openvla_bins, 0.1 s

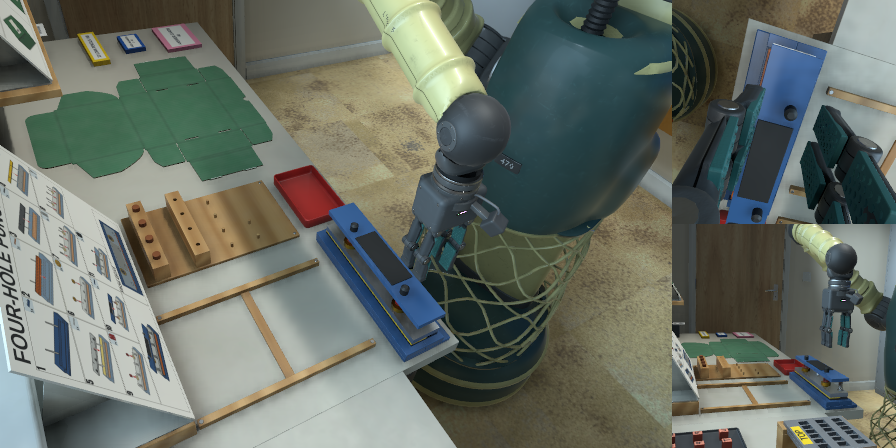R 142 50 777, -10 71 70, -86 29 -42, 40. Base. Camera 756, 11 -70 -70

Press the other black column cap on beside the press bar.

136 120 126 128 128 128 93 128 128 128
